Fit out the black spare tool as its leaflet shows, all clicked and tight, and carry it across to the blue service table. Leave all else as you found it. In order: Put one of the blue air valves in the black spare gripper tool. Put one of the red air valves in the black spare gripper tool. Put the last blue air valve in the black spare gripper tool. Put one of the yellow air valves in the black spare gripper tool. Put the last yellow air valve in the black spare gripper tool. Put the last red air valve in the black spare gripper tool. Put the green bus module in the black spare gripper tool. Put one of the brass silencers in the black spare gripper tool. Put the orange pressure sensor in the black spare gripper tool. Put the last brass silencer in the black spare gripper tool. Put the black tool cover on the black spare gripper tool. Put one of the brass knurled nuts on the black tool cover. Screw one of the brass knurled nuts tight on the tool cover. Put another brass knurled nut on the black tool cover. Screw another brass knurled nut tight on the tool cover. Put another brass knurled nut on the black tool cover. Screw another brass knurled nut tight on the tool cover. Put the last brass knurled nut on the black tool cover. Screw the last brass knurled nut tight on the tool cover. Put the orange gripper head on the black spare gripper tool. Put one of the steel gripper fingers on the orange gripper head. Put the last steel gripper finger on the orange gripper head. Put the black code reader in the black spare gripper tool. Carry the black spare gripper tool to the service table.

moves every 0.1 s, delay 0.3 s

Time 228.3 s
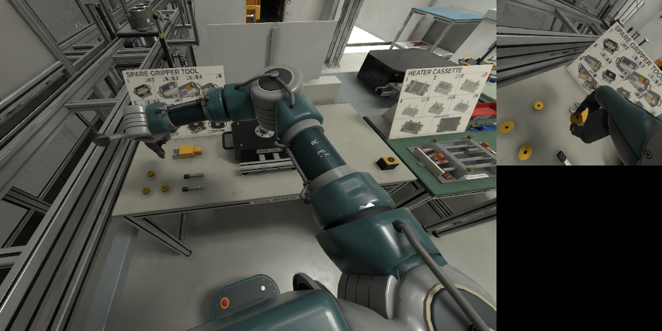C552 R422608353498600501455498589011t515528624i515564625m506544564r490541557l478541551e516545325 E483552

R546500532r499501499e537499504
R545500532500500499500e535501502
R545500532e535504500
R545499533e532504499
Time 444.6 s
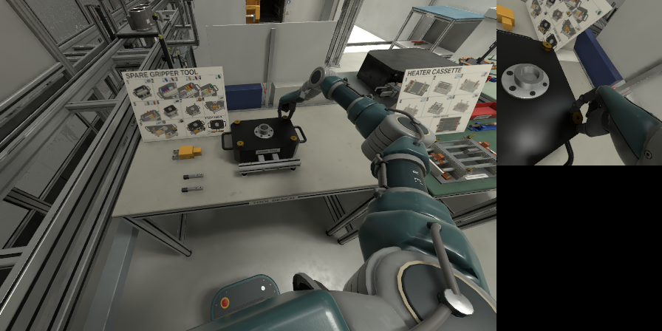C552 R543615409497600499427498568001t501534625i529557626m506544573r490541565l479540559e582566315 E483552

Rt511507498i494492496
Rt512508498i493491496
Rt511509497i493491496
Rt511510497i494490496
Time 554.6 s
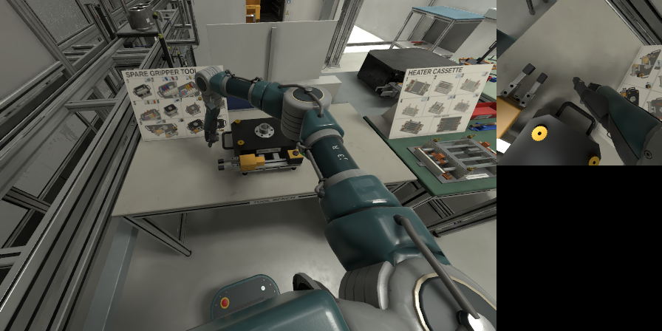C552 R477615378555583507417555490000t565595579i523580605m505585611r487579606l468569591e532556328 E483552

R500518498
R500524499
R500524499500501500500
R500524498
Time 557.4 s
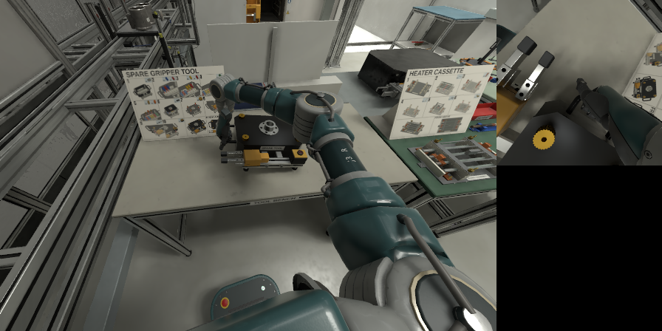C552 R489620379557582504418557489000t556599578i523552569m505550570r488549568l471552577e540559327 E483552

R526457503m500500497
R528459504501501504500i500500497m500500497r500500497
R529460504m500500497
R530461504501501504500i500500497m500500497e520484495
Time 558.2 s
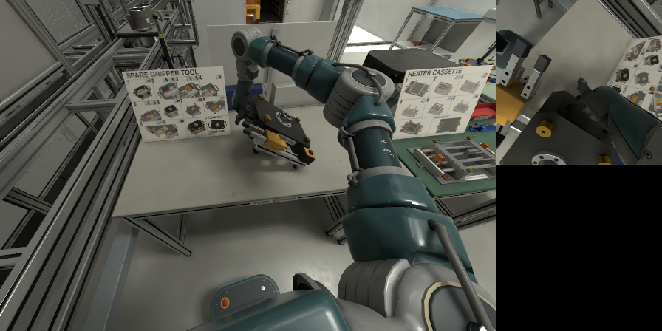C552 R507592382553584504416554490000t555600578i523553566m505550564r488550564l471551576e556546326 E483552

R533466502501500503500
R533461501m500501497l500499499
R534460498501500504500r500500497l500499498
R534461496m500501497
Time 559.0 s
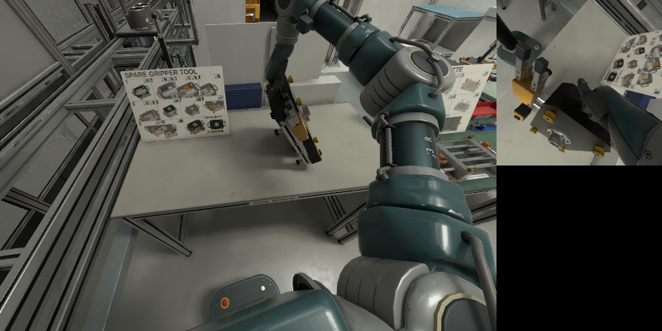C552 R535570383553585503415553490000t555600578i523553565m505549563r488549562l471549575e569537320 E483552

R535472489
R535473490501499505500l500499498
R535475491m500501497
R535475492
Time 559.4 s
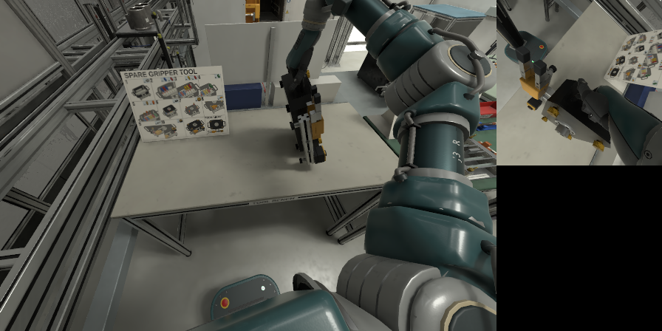C553 R550562380552585503415552490000t555600578i523553566m505549562r488549562l471548574e577534315 E483552

R532472493501499504500l500499498
R526467495
R515460495e488480502
R507464495l500499498e487478501
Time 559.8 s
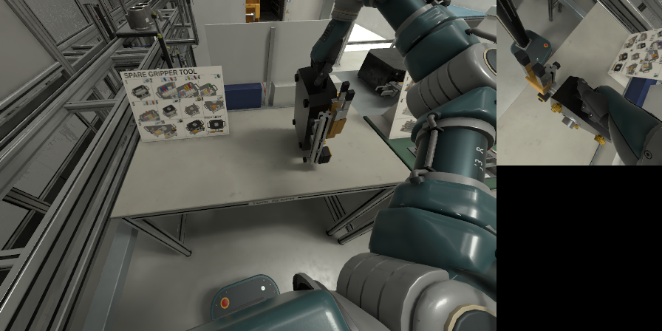C553 R566558378551586503415551490000t555600578i523553567m505549562r488549562l472547573e584534310 E483552

R502465494e485476501
R498456495e474470504
R496459496e475475505
R493469494502500507500
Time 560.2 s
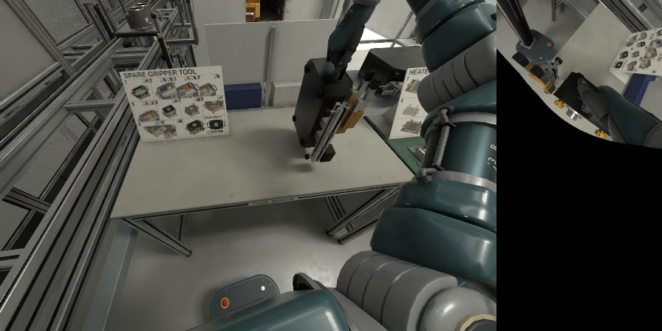C553 R575551378552585504415552489000t555600578i523553567m505549563r488549562l472546571e585529308 E483552

R494484493l500499498
Rr500500497
R493484494
R488483489501502505500
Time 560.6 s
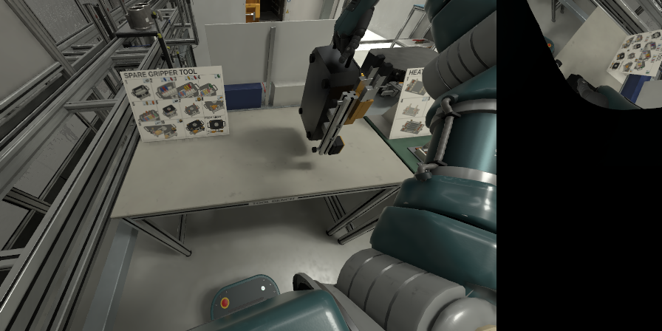C553 R576544378552586504415552489000t555600578i523553567m505549563r488549562l472545571e581522308 E483552

R483483485502505507500
R478484480502508507500
R474484476501511507500l500499498
R467483471501513506500
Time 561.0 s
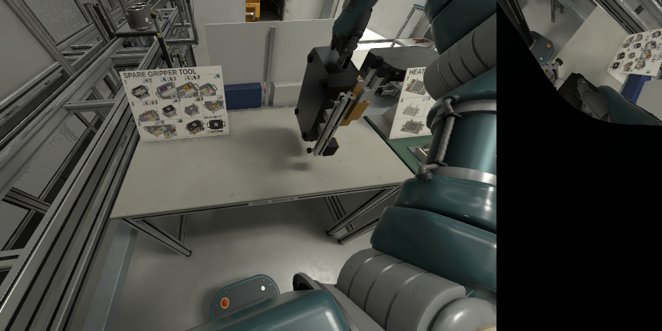C553 R574544377552585503415552490000t555600578i523553567m505549563r488548561l472545570e581523307 E483552

R462483469501515506500
R460483468501516506500
R460484469501516506500e503496496
R461484470502516506500
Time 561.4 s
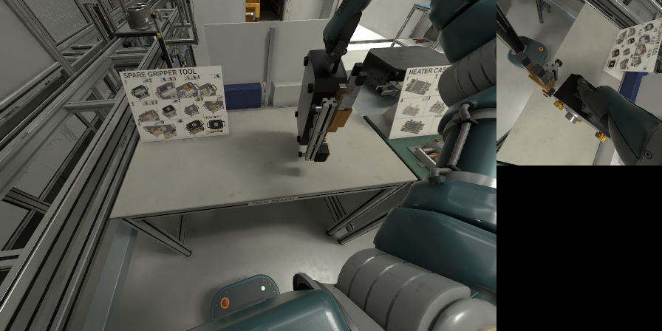C553 R564545368552585495415552504000t555600578i523553567m505549563r488548561l472544569e586525305 E483552

R462484470503516506500
R463483470503516506500
R463484470503517506500
R463483470503517506500e504497494
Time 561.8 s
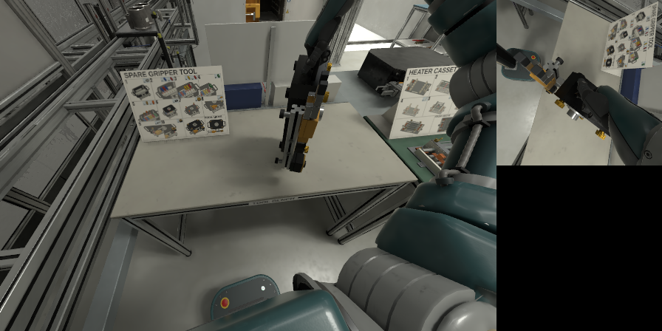C553 R550545356550585483418553522000t555600578i523553567m505549563r488548561l472544569e590524303 E483552

R463483470504516506500e503496495
R462483470504516506500e501494496
R461484471504516505500e499493497
R462484472504516504500e497491498
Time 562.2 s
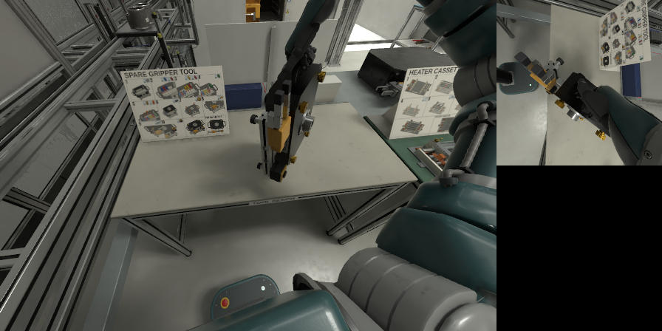C553 R537545344546584471426554539000t555600578i523553567m505549563r488548561l472544569e590524302 E483552

R462484472504516504500e496490498
R464483472505516504500e496489497
R466484473505516504500e494488497
R469484475505514504500l500499498e494488497
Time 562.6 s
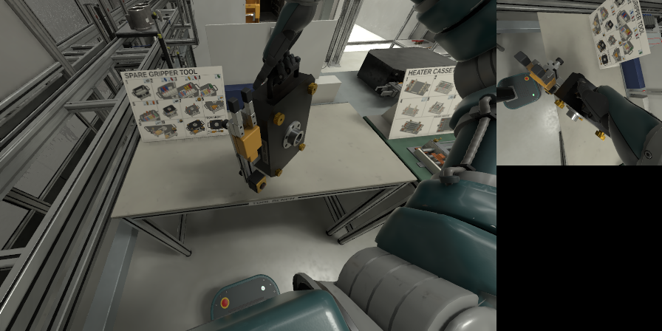C553 R523545332539584461436555554000t555600578i523553567m505549563r488548561l472544569e588520303 E483552

R472484478506513504500e493488498
R476484482506511503500e494489498
R480484485506509503500e495489497
R484485489506506503500e496491497
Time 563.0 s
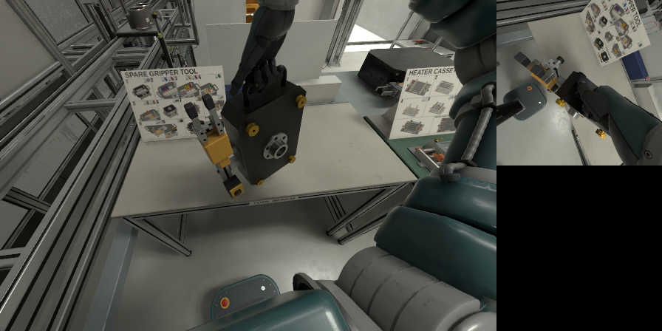C553 R510544322530583453449556566000t555600578i523553567m505549563r488548561l472544569e584515304 E483552

R488485493507505503500e498493497
R492485497e500495497
Re501496497
R497485500506500502500
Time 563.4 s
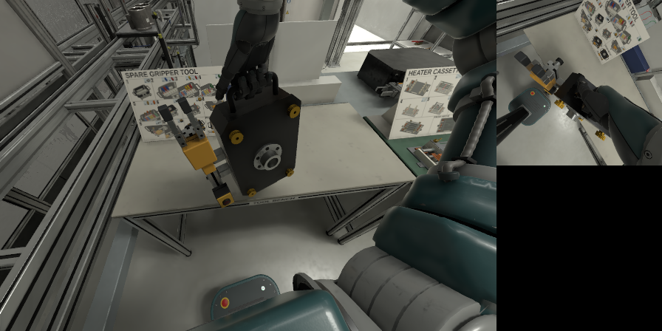C552 R503544316524583450457556571000t555600578i523553567m505549563r488548561l471544569e580512304 E483552

hold
R498486499508500502500
B497495497
B491487492
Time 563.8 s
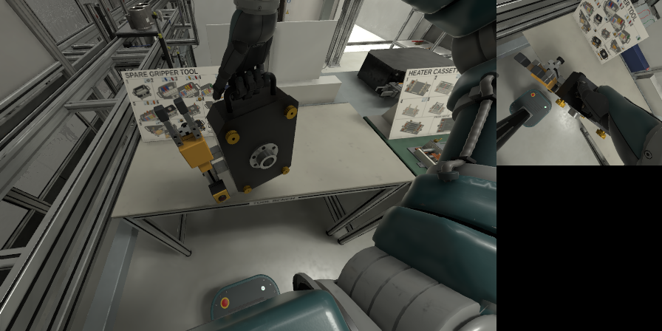C552 R502544315523583449458556572000t555600578i523553567m505549563r488548561l471544568e579512304 E483552

R499485499508500502500 B484477486
Re501497497 B478469480
R503485499508500502500e500497498 B473461474
Re499496498 B469455470
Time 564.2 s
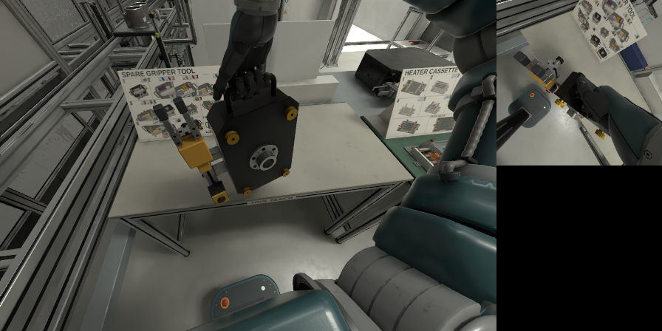C553 R503544315523583450458555572000t555600578i523553566m505549563r488548561l471544569e580512304 E483552

Re499495498 B466452468
Re499495498 B464450468
R495485498e499496498 B464450468
Rr499500497e500497498 B466451469
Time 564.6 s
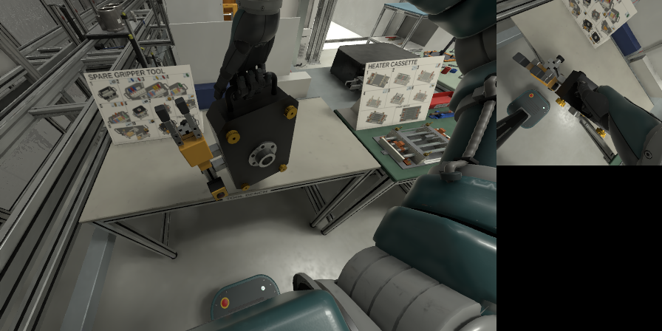C553 R503544315523584451458554573000t555600578i523553567m505549563r488548561l472544569e577512305 E483552

Rl500499498e501497498 B468455470
Re502497497 B472460474
R495486502506499503500e503498497 B477467479
Re503498496 B483475484
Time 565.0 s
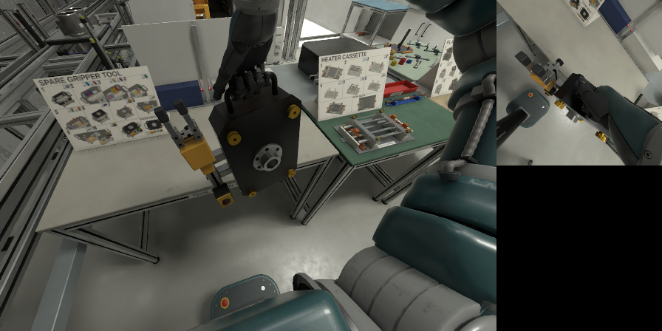C552 R502544315523584451459554573000t555600578i523553567m505549563r488547560l472544568e575511306 E483552

Re504497496 B489484490
Rl500500498e504497496 B495493495
Re505498496 B499495496
Re505499496 B500490492
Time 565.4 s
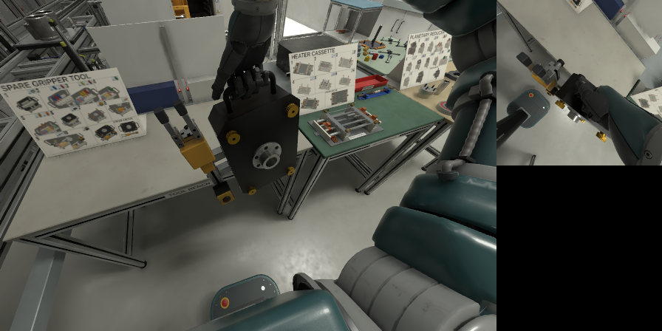C552 R501544316523584451458554573000t555600578i523553567m505549562r487547560l472543567e576511305 E483552

Re505499496 B499479486
Re505498496 B497469479
Rr500500497e502496496 B495461473
R505486500507501502500m500501497e499495497 B494456468
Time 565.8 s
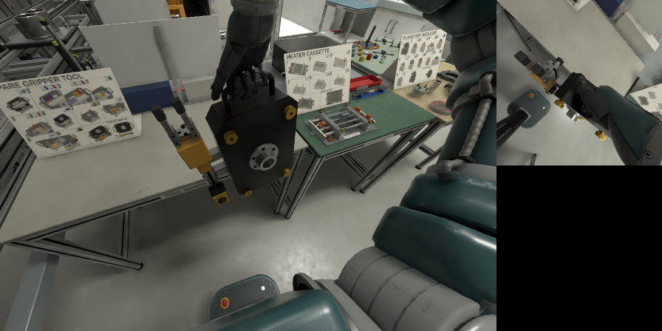C552 R502544315523584451458554573000t555600578i523553566m505549562r487547560l472544567e579511305 E483552

Re499495497 B494452465
Re498495498 B494449464
Re498495498 B494448464
Rr500501497l500500498e499496498 B494449465
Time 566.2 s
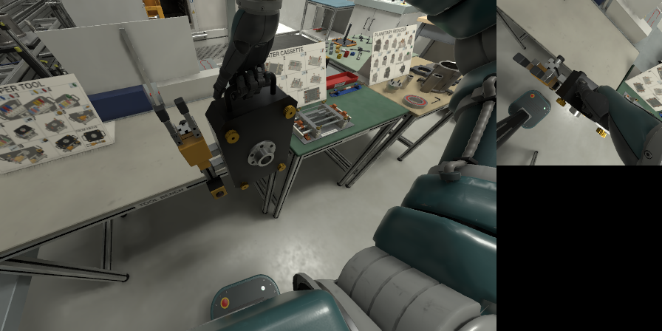C553 R503544315522584450457554572000t555600578i523553566m505549562r487547560l472544566e577512304 E483552

Re501496497 B494452466
R495485500 B495456468
B495461472
B496467476
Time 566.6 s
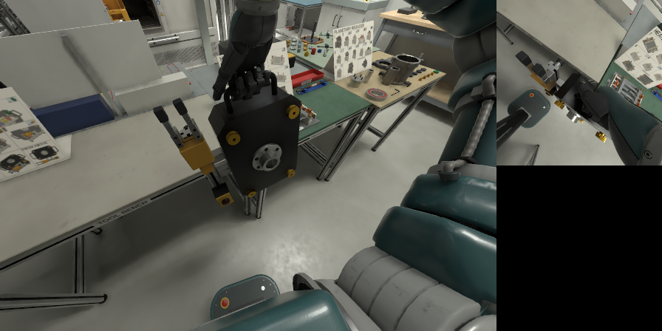C553 R502544315523584450458554573000t555600578i523553566m505549562r487547559l472543565e576512304 E483552

B497475482
B499484488
B500492495
Rl499500498 B502494496
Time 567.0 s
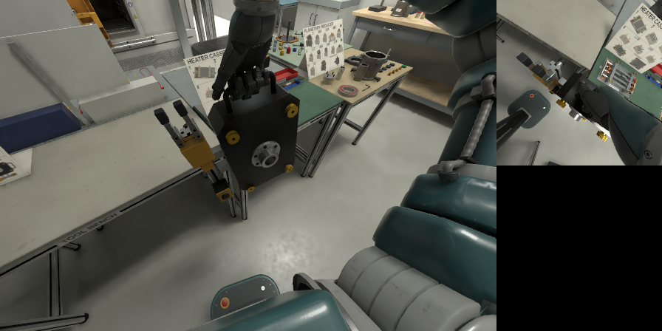C553 R502544315522584450458554573000t555600578i523553567m505549562r487547559l472543565e577512304 E483552

R495485499506499503500 B506489490
Re504499496 B510479479
B515469469
Rm500501497 B518460461
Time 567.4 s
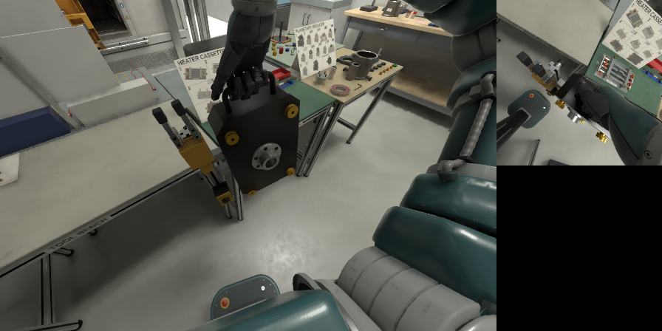C552 R501544315523584450458554573000t555600578i523553566m505549562r487547559l472543564e579511305 E483552

Ri501500497m500501497 B520453456
B521449453
B522448451
B522449452
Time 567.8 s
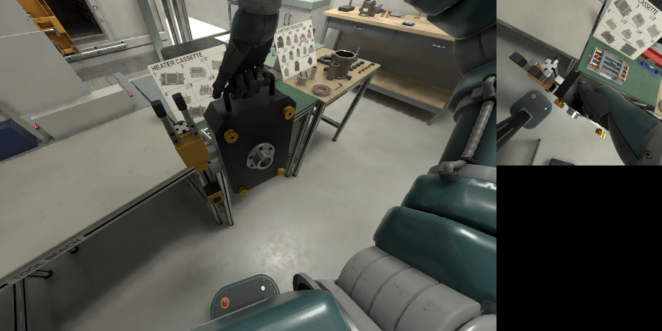C552 R502544316522584450456554572000t555600578i523552565m505549561r487547559l471544565e578512304 E483552

Rl500500498 B521452454
R494485496 B519457458
R495485497506500503500 B516463463
B513470471
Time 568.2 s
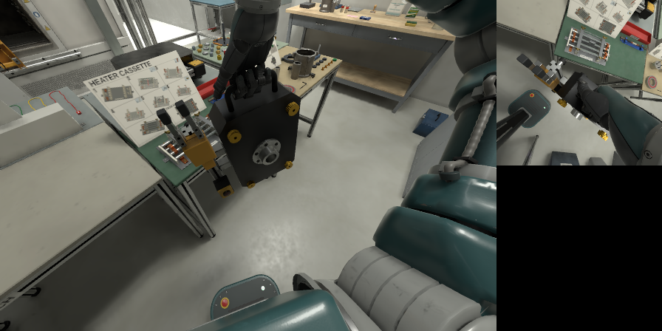C553 R502544315523584450458555572000t555600578i523553566m505549561r487546558l471543563e576512303 E483552

Ri500500496 B510478480
Rr500501497 B506488489
B504494493
B509493488
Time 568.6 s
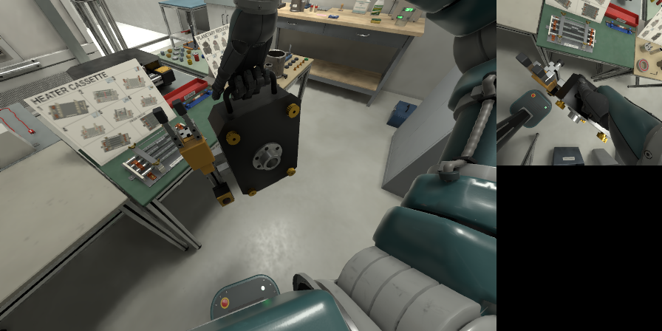C553 R502544315522583449458555572000t555600578i523552566m505548561r487546558l471543562e577511303 E483552

Rl500500498 B520484475
B531473459
Rm500501497 B539463447
Ri500500497m500501497 B544457438
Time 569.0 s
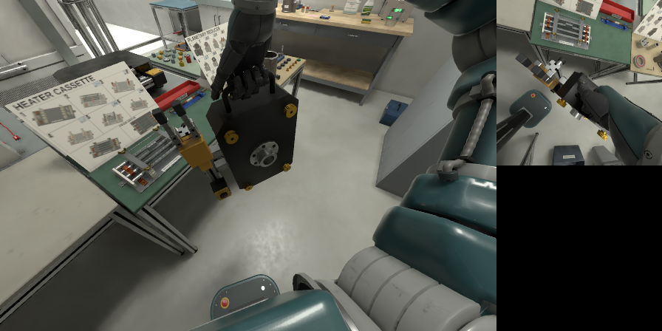C552 R501543315522583450458555572000t555600578i523552565m505548561r488546558l471543563e579511305 E483552

R505487504507501501500m500501497 B547453434
B548453434
R497484498r500501497 B545456438
Rl500500498 B540462444
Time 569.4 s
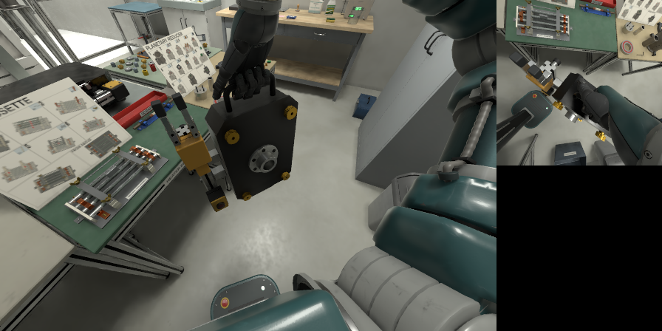C552 R502544316522583449457555571000t555600578i523551564m505548560r488546558l472543562e578513303 E483552

Rr500501497 B533469454
B525477466
R496485494506499503500 B515486479
hold
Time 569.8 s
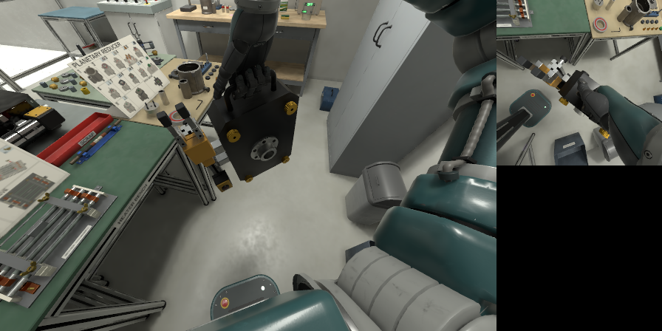C553 R502544315522583449458556572000t555600578i523552566m505548561r488546557l472542561e577511301 E483552

hold
Rl500500498
hold
hold
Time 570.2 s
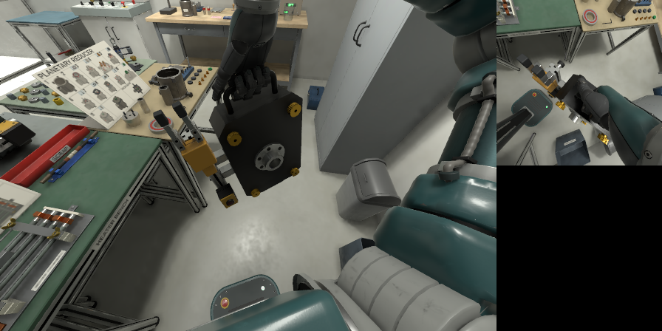C553 R502544314522582448458556571000t555600578i523552565m505548560r488546557l472542560e579512303 E483552

Ri500500496m500501497
hold
hold
R498484498
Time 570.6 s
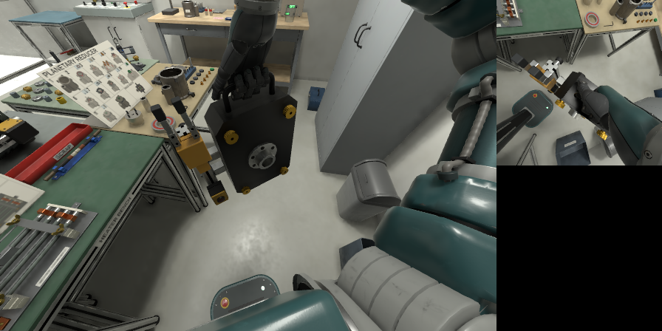C552 R502544315522583448457556571000t555600578i523551564m505548560r488546557l472542560e580512305 E483552

hold
R497488500500500503500r500501497
B502499500
Rm500501497 B506497500
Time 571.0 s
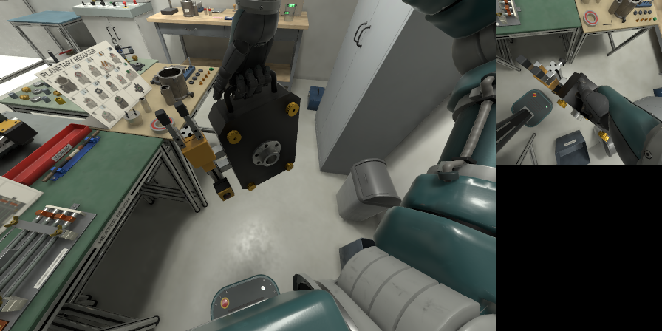C553 R502544315522583448457556571000t555600578i523552565m505548560r488546557l472542559e580512304 E483552

B512494500
B519490500
B524487500
B529485500
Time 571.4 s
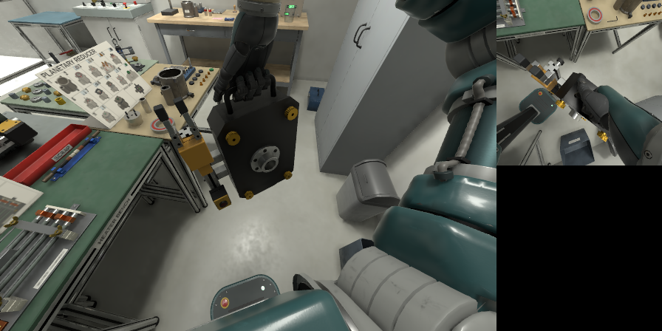C552 R502544315521579443457560567000t555600578i523551564m505548560r488545556l472542559e580514306 E483552

B534483501
R497485498509500502500 B539480501
R497485499510500501500 B543478501
R498485500510500501500 B546476500
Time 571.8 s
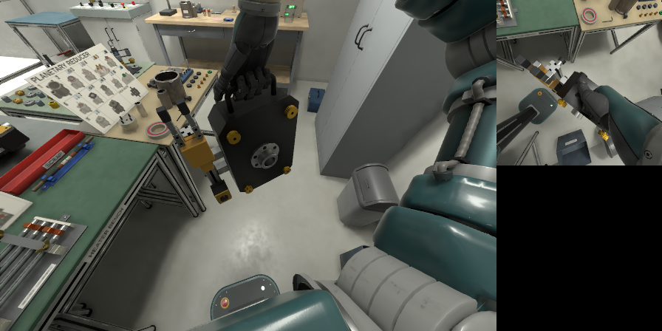C552 R503544316521579443457560568000t555600578i523552564m505548560r488545556l472542559e580514304 E483552

B549474500
Rm500501497 B552473500
B555472501
B557471501
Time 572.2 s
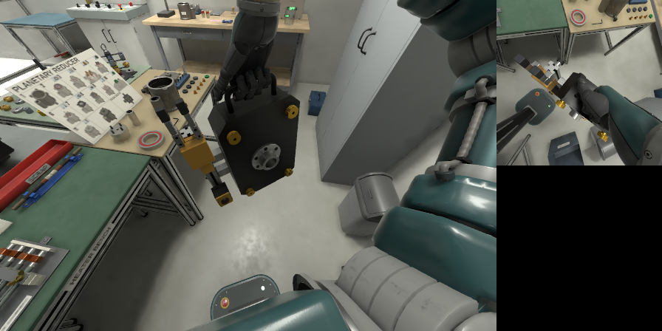C552 R503544316522581445458558569000t555600578i523551564m505547560r488545556l472542559e579513303 E483552

B559469501
R497485499508499502500 B559469500
B559469500
R498485499509500502500 B558470501
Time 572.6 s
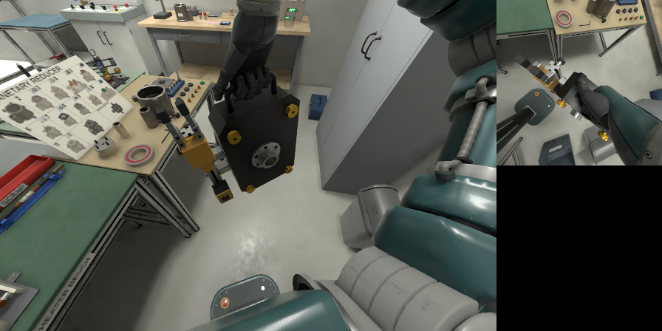C552 R502544316522581446458558570000t555600578i523552564m505547560r488545556l472542559e579513302 E483552

B558470501
B556471501
B554472500
B552473501
